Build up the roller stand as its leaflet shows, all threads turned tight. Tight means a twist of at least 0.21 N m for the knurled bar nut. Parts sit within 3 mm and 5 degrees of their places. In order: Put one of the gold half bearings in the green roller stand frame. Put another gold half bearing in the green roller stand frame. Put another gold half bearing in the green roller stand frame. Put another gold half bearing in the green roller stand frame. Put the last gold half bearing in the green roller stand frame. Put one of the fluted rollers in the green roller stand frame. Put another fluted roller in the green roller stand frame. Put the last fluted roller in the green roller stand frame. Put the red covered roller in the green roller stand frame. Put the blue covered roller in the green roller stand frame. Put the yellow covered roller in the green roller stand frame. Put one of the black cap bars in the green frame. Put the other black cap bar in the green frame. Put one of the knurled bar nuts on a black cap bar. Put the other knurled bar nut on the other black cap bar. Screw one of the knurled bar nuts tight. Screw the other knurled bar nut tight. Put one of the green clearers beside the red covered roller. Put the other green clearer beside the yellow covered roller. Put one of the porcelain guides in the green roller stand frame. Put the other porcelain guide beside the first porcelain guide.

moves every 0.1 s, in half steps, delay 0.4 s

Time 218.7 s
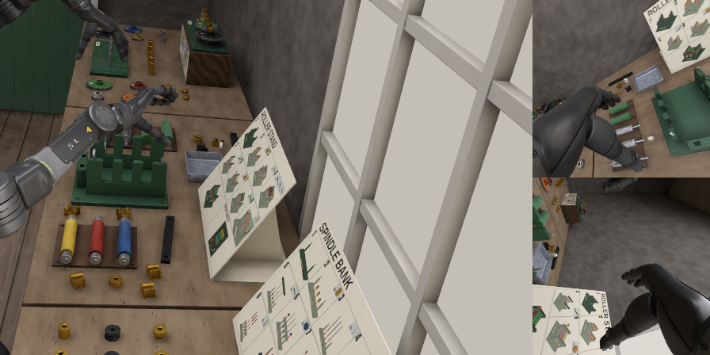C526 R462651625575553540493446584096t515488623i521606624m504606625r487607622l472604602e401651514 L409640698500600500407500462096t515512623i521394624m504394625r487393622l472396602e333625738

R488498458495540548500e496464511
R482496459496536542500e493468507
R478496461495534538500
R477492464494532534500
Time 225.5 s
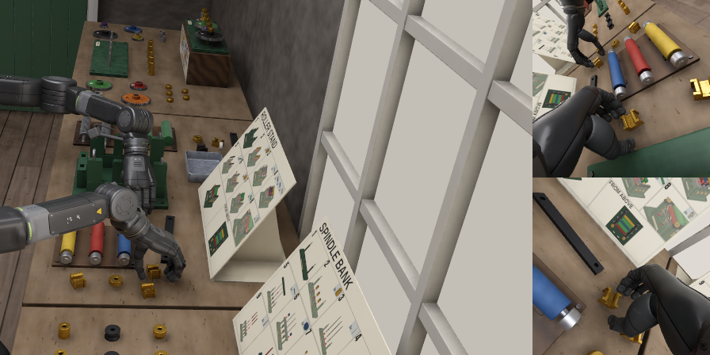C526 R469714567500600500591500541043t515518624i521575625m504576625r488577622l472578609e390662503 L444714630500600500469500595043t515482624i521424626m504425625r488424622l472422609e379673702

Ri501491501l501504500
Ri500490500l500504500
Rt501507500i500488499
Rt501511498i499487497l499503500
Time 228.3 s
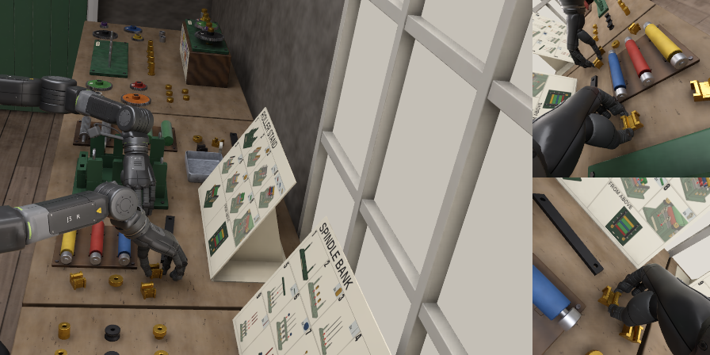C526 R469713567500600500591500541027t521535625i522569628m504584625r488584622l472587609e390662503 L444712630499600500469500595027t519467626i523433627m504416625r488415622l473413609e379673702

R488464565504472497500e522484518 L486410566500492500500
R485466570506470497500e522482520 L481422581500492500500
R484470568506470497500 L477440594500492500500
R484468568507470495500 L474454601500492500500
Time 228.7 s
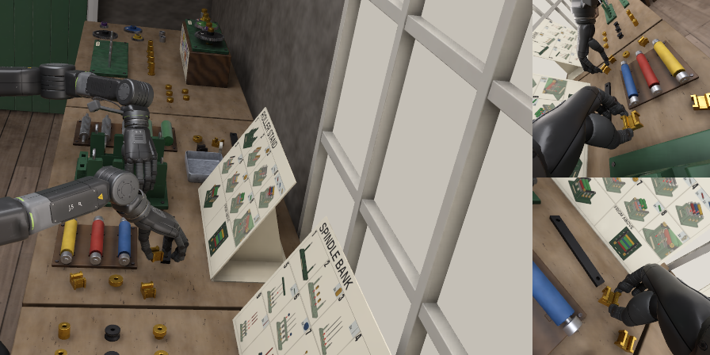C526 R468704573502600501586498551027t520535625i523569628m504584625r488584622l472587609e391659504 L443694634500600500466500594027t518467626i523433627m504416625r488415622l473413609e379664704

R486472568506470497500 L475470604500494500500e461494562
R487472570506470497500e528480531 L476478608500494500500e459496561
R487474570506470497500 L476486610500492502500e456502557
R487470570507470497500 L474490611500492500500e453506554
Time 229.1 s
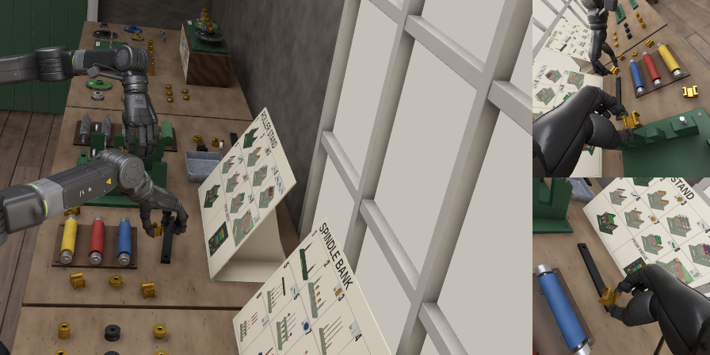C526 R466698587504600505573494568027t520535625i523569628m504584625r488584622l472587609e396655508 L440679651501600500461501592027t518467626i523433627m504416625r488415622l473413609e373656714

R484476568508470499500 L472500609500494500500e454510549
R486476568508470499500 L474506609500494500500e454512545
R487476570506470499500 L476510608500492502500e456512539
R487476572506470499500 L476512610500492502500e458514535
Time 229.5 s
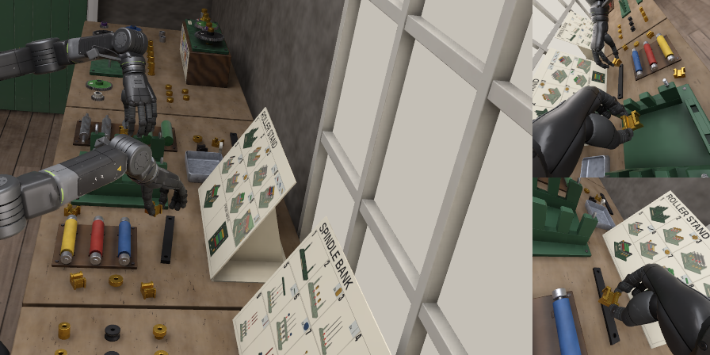C526 R464692602504599510556489582027t520535625i523569628m504584625r488585622l472587609e401652514 L435675674500600500456501590027t518467626i523433627m504416625r488415622l473413609e364656728

R487478572508470499500 L474516611500492500500e459514532
R487480570508470500500 L476518608500492500500e459516528
R487480570506470501500 L474520609502492500500e462512526
R487482570506472501500 L475524606502494500500e467512520
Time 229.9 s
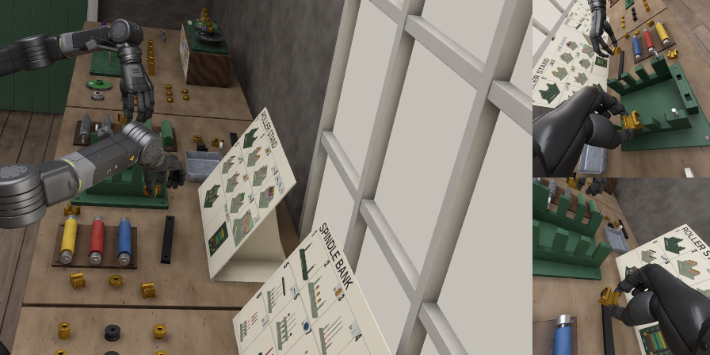C526 R461688617502599516537485592027t520535625i523569628m504584625r488585622l472587609e408650522 L430677697500600500451501587027t518467626i523433627m504416625r488415622l473413609e353658738

R487484572508472500500 L475524606500494500500e473510517
R487484570508470500500 L477524604500492500500e478508512
R488490565506472501500 L476526600502492500500e481510510
R489494559506476501500 L477526594502494500500e489506506
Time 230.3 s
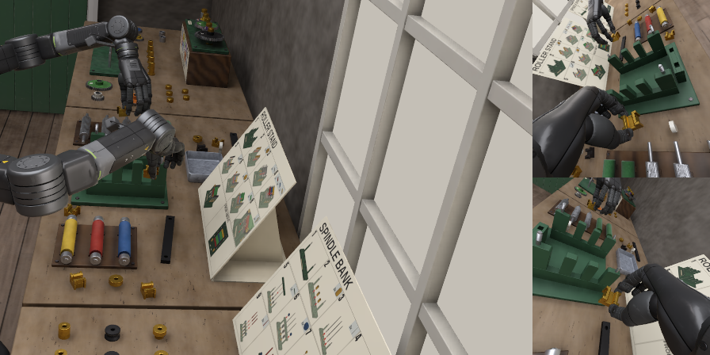C526 R459684632498598520516480597027t520535625i523569628m504584625r488585622l472587609e415649532 L425682720501600500446501584027t518467626i523433627m504416625r488415622l473413609e344661745

R491510540504482501500 L482524575500496502500e500504500
R496516519502490502500 L488514553500496500500
R497510505 L493504526
hold
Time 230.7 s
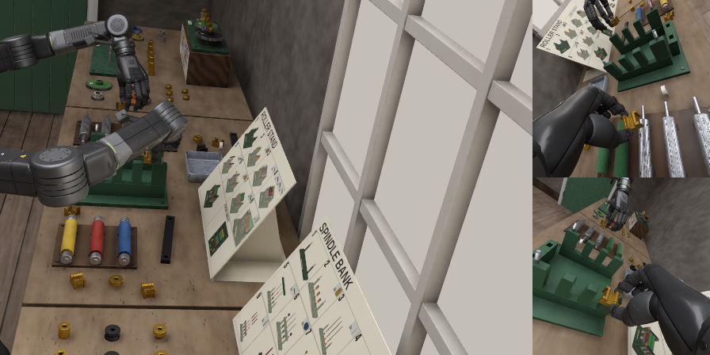C526 R456682647493597524496475597027t520535625i523569628m504584625r488585622l472587609e421650546 L420688742501600500442501581027t518467626i523433627m504416625r488415622l473413609e338663748

hold
hold
hold
hold
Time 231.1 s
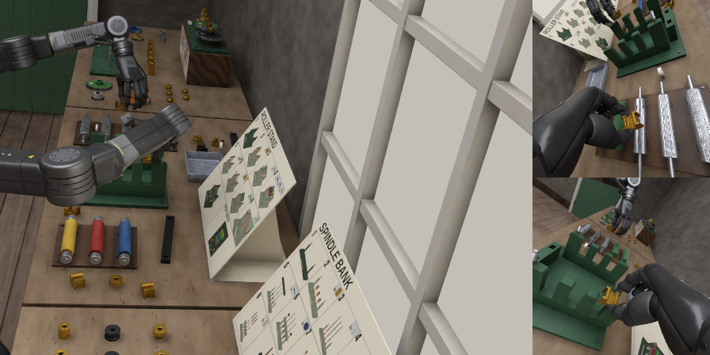C526 R455685651490596525490474596027t520535625i523569628m504584625r488585622l472587609e423653552 L418691752501600499440501580027t518467626i523433627m504416625r488415622l473413609e337664749

R499496496 L499498496
R501496496500498500500 L499498494
hold
L499496496
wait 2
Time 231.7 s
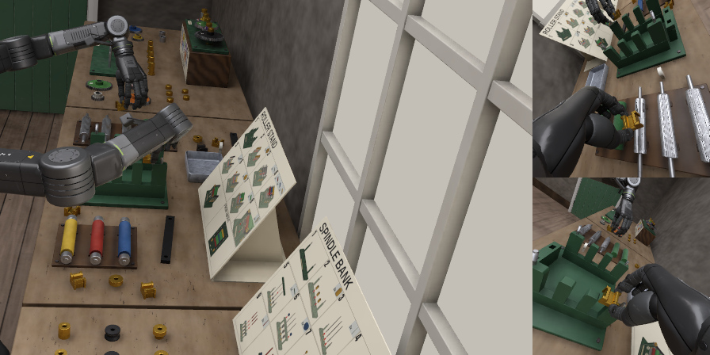C526 R455685651490596525490474596027t520535625i523569628m504584625r488585622l472587609e423653552 L418691752501600500440501580027t518467626i523433627m504416625r488415622l473413609e337664748

R495500497500502500500
R493502497500504502500
R493504497502504502500
R496504501
R496504503
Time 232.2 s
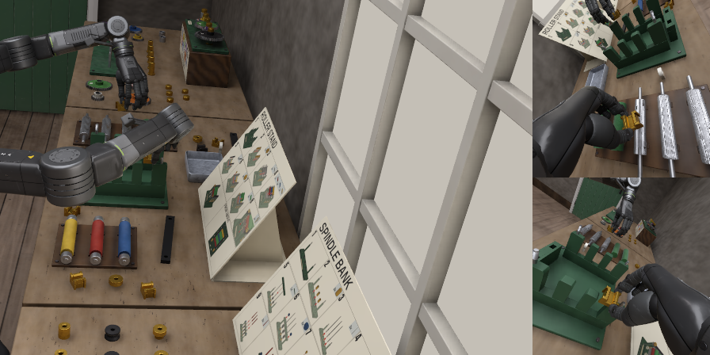C526 R456685651490596525489474596027t520535625i523569628m504584625r488585622l472587609e423654552 L419691752501600500440501580027t518467626i523433627m504416625r488415622l473413609e337664748

R497504505
R497506505496500501500
R497504505492500500500
R497502505487500498500
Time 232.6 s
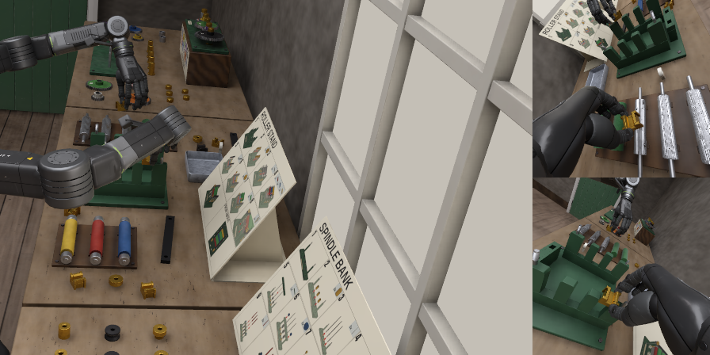C526 R455686651490596526491473596027t520535625i523569628m504584625r488585622l472587609e423654551 L419691751501600500440501580027t518467626i523433627m504416625r488415622l473413609e337664748

R497504505483500497500
R497506505481500496500
R497508505481500496500
R496506503485500497500
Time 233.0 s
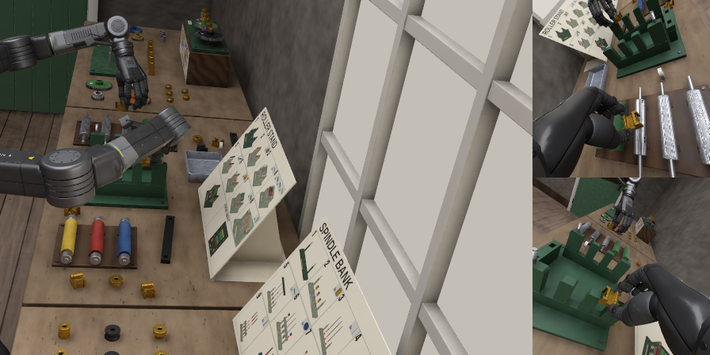C526 R455687652490597523491476597027t520535625i523569628m504584625r488585622l472587609e423654553 L419691751501600500440501580027t518467626i523433627m504416625r488415622l473413609e337664748

hold
hold
hold
R498514498
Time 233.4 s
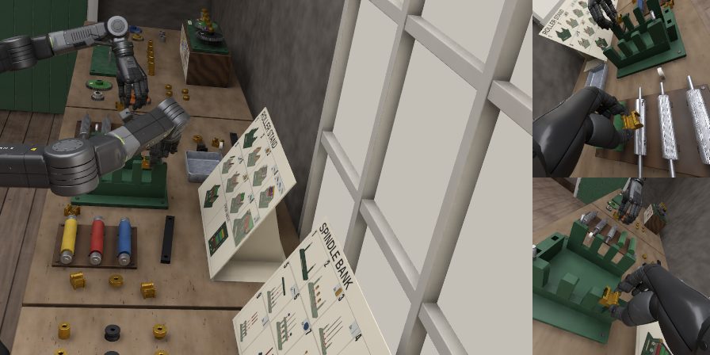C526 R455689653492599510491489599027t520535625i523569628m504584625r488585622l472587609e424650558 L419691751501600500440501580027t518467626i523433627m504416625r488415622l473413609e337664748

R500532500e503512504
R500544500e505518505
R498542500e505520503
R498538498e504520501
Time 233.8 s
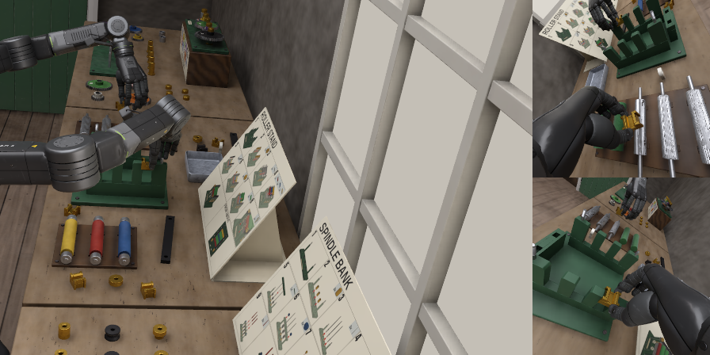C526 R455690653493599507491492599027t520535625i523569628m504584625r488585622l472587609e424649559 L419691751501600500440501580027t518467626i523433627m504416625r488415622l473413609e337664748

R498528498500500502500
R498514500
hold
hold
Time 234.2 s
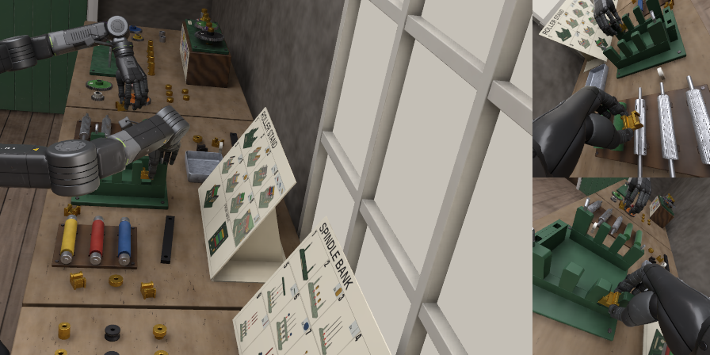C526 R455698653493599507491492599027t520534625i523568628m504584625r488585622l472587609e424652559 L419691751501600500440501580027t518467626i523433627m504416625r488415622l473413609e337664748

hold
Rt501501500i499488497
Ri500496499
Rt500501500i500501500l500501500
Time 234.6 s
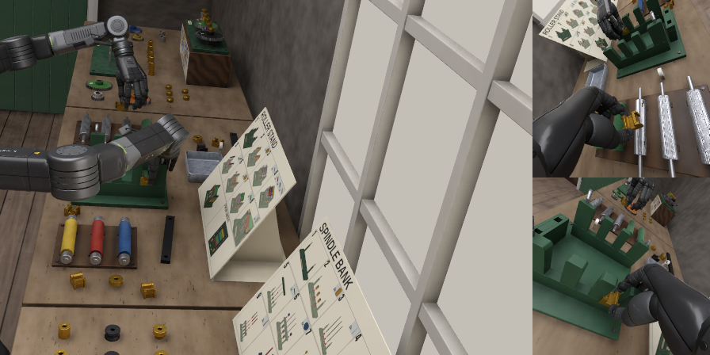C526 R455701653492599507491492599027t520534625i523568628m504584625r488585622l472587609e425654559 L418691751501600500440501580027t518467626i523433627m504416625r488415622l473413609e337664748

Rt500501499i500503500m500502500r500502500l500502500
Rt500500499i500503500m500503500r500503500l500502500
Rt500499499i500503500m500503500r500503500l500502500
Rt499494500i499505499m500506500r500506500l500505499
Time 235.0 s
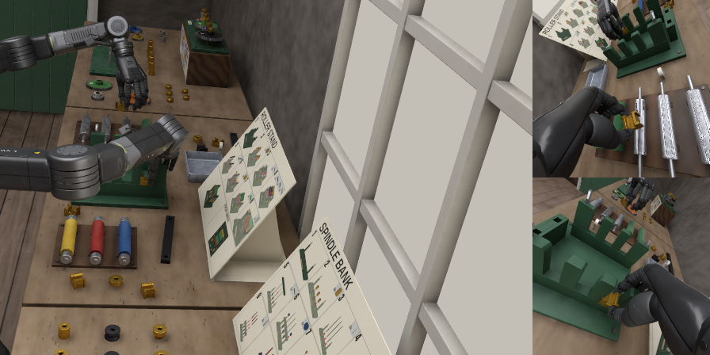C526 R455701653492599507491492599030t520531626i523567628m504584625r488585622l472587609e425654559 L419691752501600500440501580027t518467626i523433627m504416625r488415622l473413609e337664748

Rt497483499i499511498m500510500r500510500l500508497
Rt496484499i499510498m500509500r500509500
R499498496t496490500i499505499m500504500r500504500l500504498
R499496496t498497500m500499500r500499500l500499500
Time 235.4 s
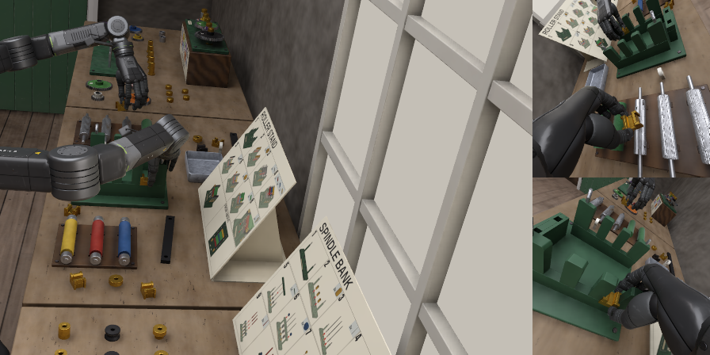C526 R455702653492599507491492599034t520530625i523571628m504587625r488588622l472590609e425654559 L419691752501600500440501580027t518467626i523433627m504416625r488415622l473413609e337664748

R499486496i500499500m500497500r500496500l500498501
R498470498t499500500m500496500r500496500l500497502
R498456498i500499500m500496500r500496500l500496502
R498444498m500495500r500496500
